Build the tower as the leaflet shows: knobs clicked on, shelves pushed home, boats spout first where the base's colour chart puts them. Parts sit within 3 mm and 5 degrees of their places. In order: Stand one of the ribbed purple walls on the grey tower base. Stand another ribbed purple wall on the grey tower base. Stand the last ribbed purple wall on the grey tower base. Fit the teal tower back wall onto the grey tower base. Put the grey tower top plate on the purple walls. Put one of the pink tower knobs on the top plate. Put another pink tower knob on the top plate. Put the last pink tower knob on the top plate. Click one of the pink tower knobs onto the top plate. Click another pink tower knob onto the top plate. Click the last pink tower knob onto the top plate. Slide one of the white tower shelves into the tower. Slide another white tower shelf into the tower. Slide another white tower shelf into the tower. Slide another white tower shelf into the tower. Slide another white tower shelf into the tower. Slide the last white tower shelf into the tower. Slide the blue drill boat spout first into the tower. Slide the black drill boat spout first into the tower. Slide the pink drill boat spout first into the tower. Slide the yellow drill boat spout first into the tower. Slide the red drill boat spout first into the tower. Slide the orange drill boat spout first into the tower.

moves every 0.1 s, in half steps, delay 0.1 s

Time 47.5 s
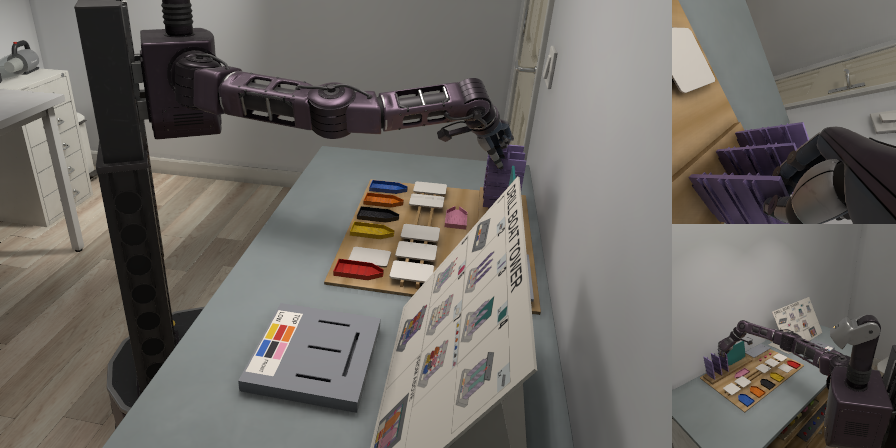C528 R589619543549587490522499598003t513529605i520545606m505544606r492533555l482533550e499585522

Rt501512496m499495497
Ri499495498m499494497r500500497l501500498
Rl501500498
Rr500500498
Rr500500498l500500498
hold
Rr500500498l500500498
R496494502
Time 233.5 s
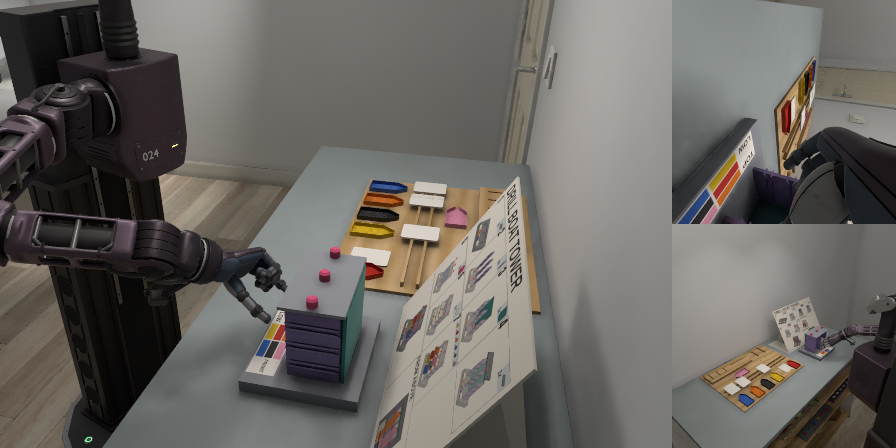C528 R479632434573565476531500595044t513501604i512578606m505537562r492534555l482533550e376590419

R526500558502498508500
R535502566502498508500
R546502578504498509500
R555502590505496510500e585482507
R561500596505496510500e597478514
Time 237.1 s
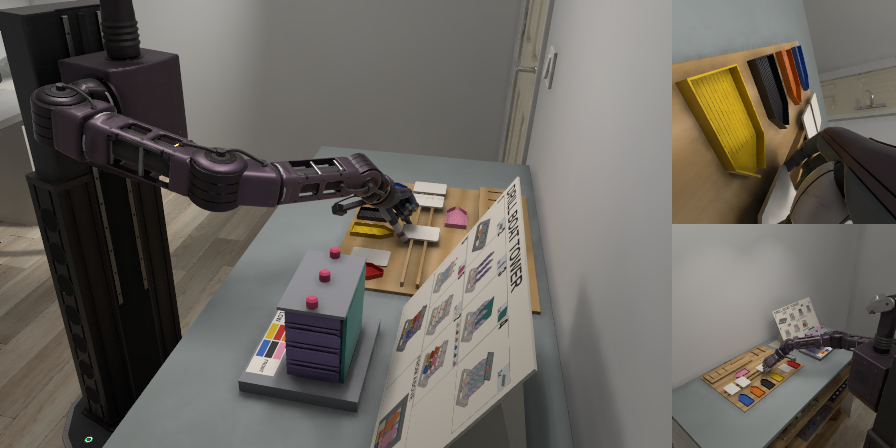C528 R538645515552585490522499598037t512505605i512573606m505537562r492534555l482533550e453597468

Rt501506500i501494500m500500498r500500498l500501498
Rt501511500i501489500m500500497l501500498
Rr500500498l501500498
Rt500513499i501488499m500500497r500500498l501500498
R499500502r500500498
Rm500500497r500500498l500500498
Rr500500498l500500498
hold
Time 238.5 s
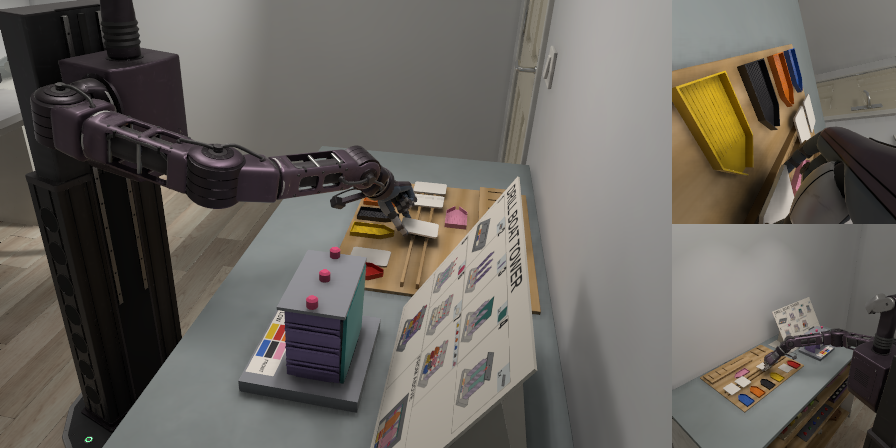C528 R536640514552584489522499598035t512507604i513572605m505537553r492534548l482534544e453595466

R431460437
R420470428499500497500t501512499r499501499l500501499e432468400
R413478424499502497500
R414482426499502497500
R412486425499500497500
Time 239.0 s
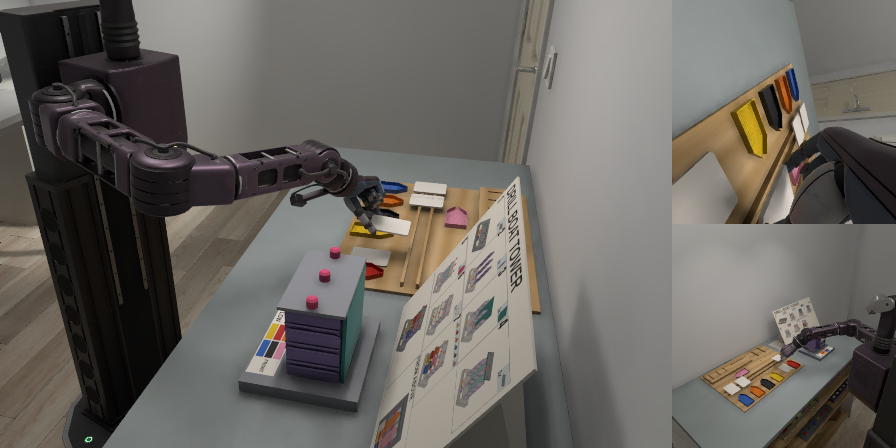C528 R518631496555583488523499597036t513507604i513572605m505538553r491535547l482535542e439587443

R411490427
R410492429498500499500e402490438
R413492428498500499500e397492446
R412490425499500497500e390496454
R413490424499500497500e385494462
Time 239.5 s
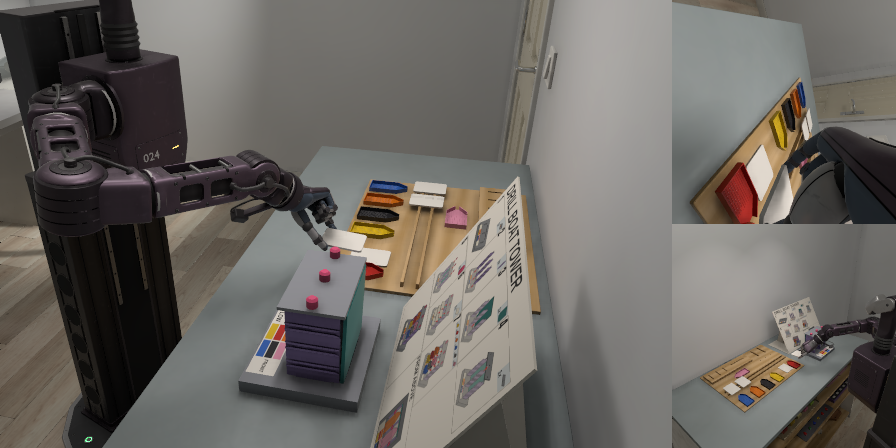C528 R495628476557581488523498597036t513507604i513572605m505538553r491536547l482535542e414585425

R414492422498502499500
R420490421498502499500
R432492423498500499500
R443494428
R459494440498500499500
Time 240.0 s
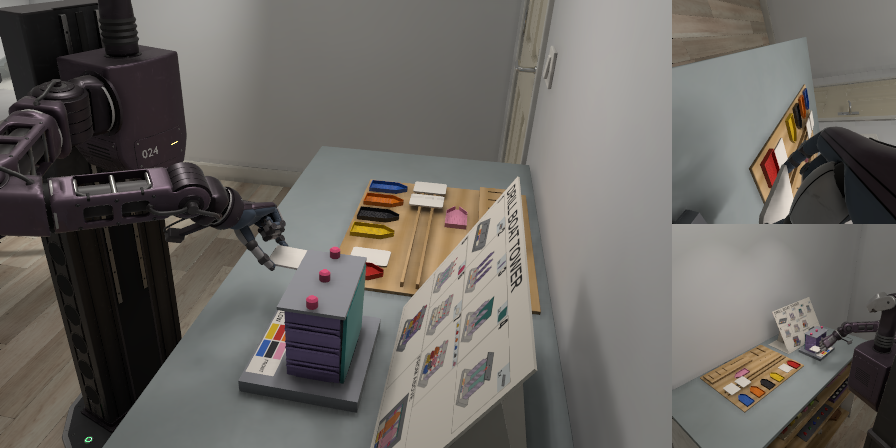C528 R475626456559580487524499597036t513507604i513572605m505538553r491536547l482535542e386585418

R470494449
R472494438
R470492418501502498500
R477492404499502497500
R488492401
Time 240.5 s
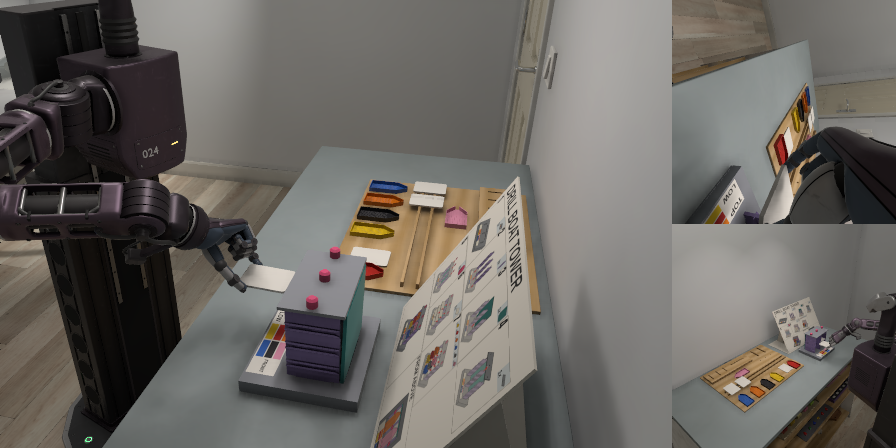C528 R467624437560579486524498597036t513507604i513572605m505538553r491536547l482535542e372585419

R498494419498500499500
R502496443
R503498472
R501498491
hold
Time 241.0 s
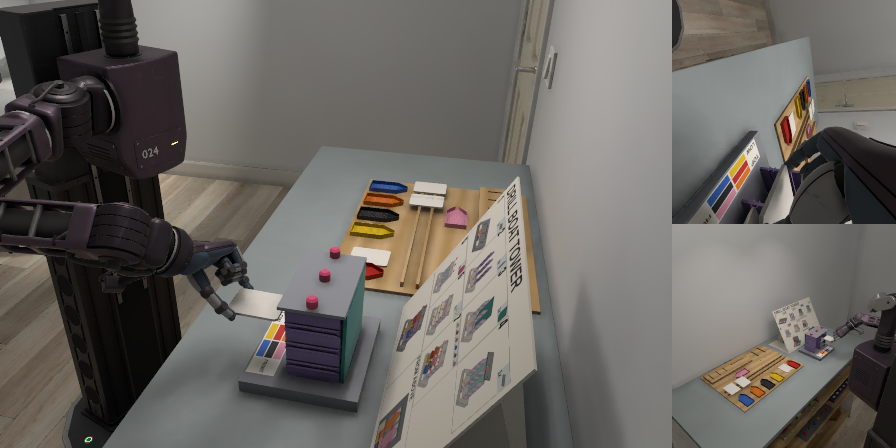C528 R466623421561578486524498597036t513507604i513572605m505538553r491536547l482535542e372586419

hold
R507498500498500496500
R516500496499498495500
R521500496
R521500496
R520498498
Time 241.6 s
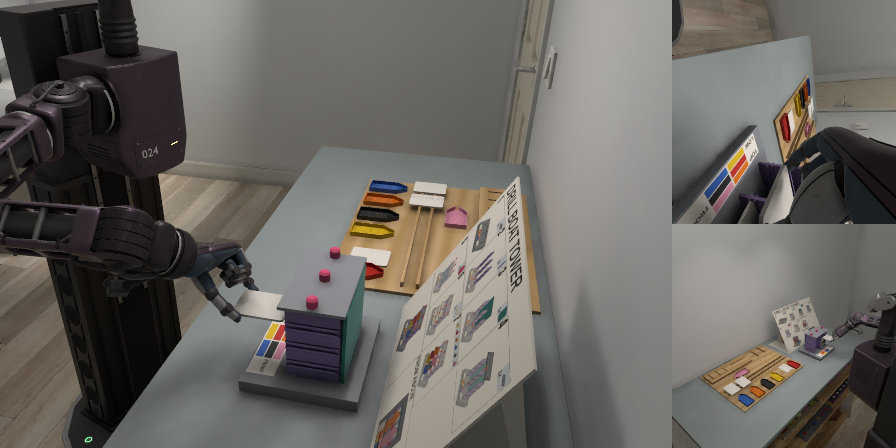C528 R469623420563577486523499597036t513507604i513572605m505538553r491536547l482535542e375587419

R520498498498500499500
R524498496498500496500
R526500495497500493500
R523500497496500488500
R518500497495500485500
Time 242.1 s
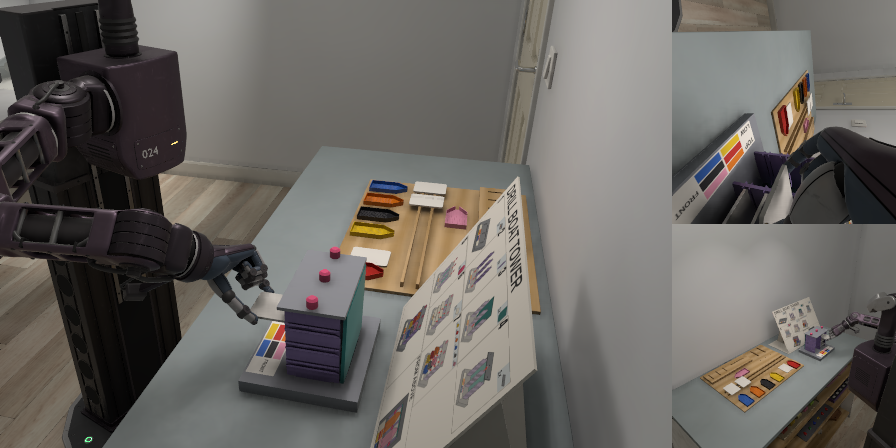C528 R475623419564575485523499597036t513507604i513572605m505538553r491536547l482535542e380588418

R515500498496500484500
R514500499496500484500
R514502499496500484500
R515500498496500484500
R515500498496500484500
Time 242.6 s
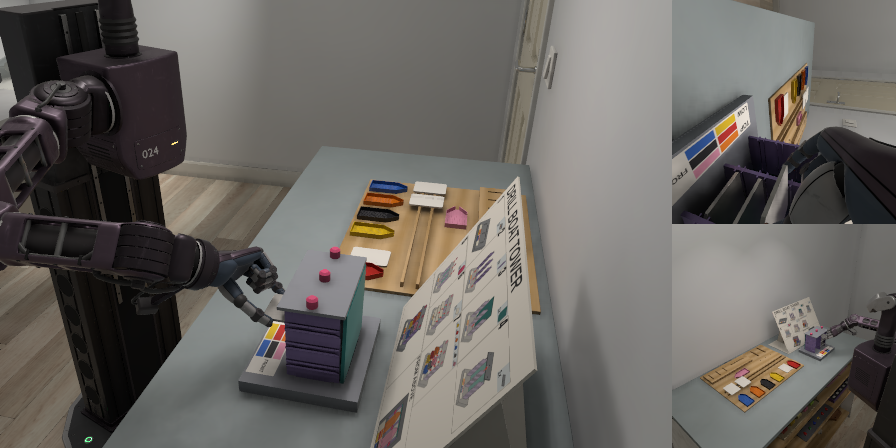C528 R480623418574565483523499597036t513507604i513572605m505538553r491536547l482535542e380591419

R514500499497500486500t500509500i500491500
Rt500503500i500497500
Rt500499500i500501500
R499498502498500499500t500497500i500503500
Rt500496500i500504500
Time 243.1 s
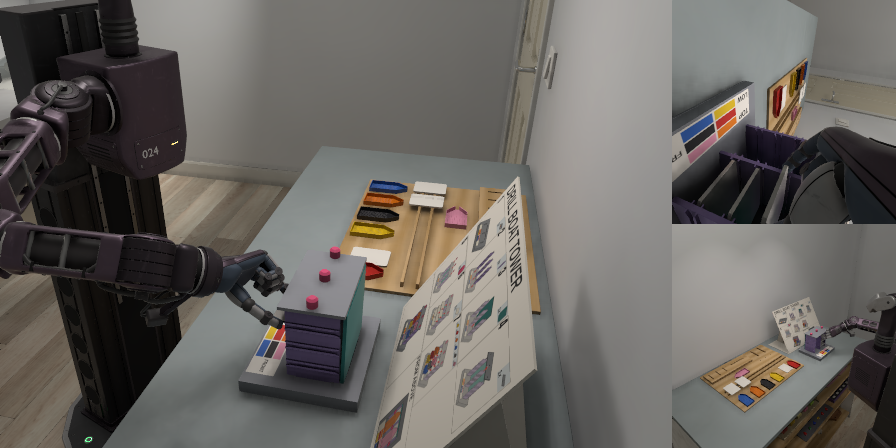C528 R483623417580558482523499597037t513506604i513573605m505538553r491536547l482535542e381593419

hold
Ri500501500m500499503r500500501l500499503
Rm500500505r500499505
R497500505m500500505r500499504l501498505
R480500506500502500500m500500505r500499506l500499502
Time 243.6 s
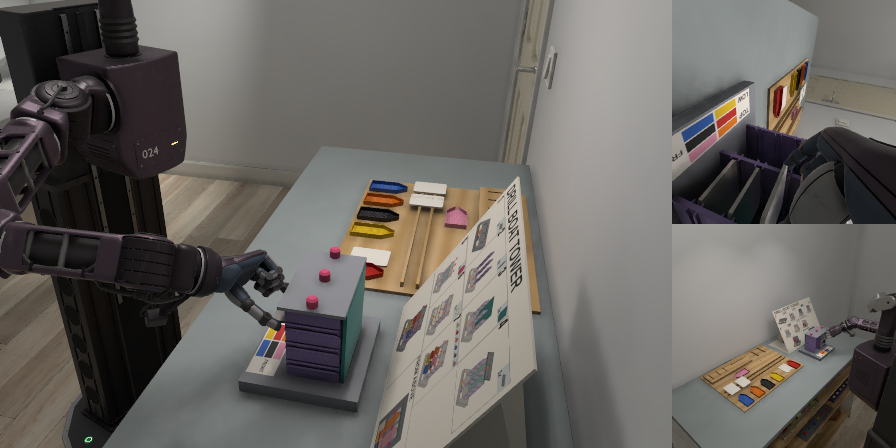C528 R483623417580557482523499597043t513502604i513577605m505537556r491535548l481534545e381593419

R462498505497506501500m500499504l500500501
R461498490497512501500m500499504r500500504l500500501
R477500477500516500500r500500502e474486500
R502500473500512500500l501500501
R520498479500508500500l501500501
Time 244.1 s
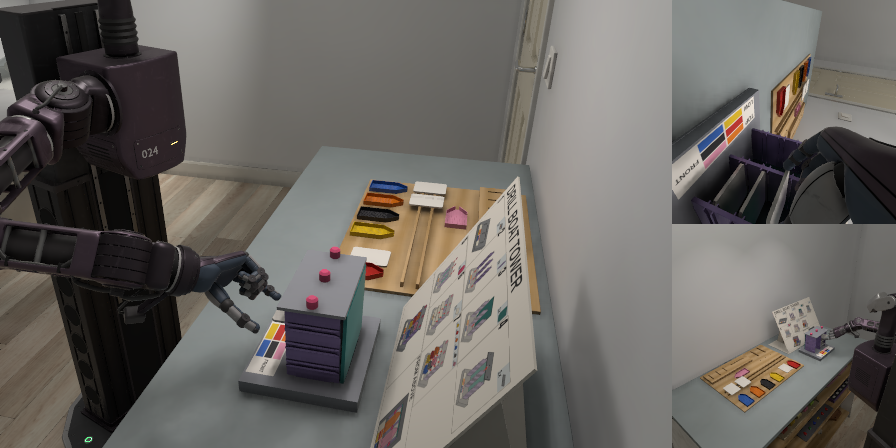C528 R476624415578557475530500595042t513501604i513577605m505536562r491534555l482533548e373591419

R527500491l500500501
R522498495l500500502
R513498498
hold
hold
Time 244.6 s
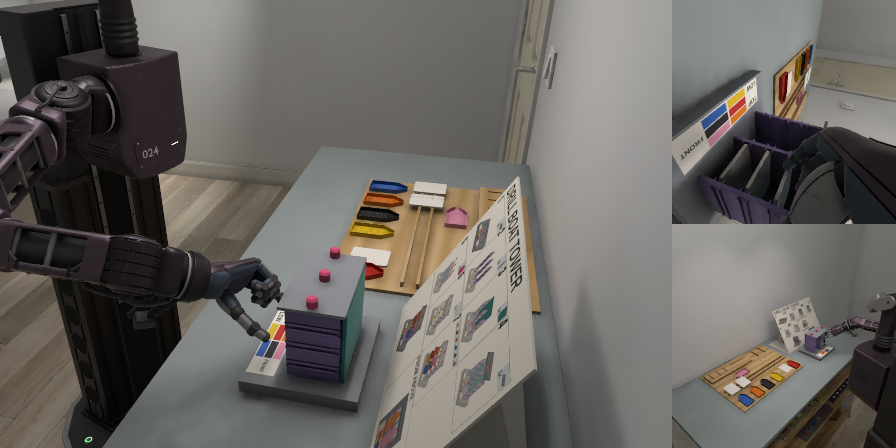C528 R481624411577557473533500594042t513501604i513577605m505536563r492534556l482533550e378592419

hold
R482500515499500502500
R466502529500500504500t500506500i500494500
R468506556503498511500t500512500i500488500
R486512581506496518500t500512500i500488500
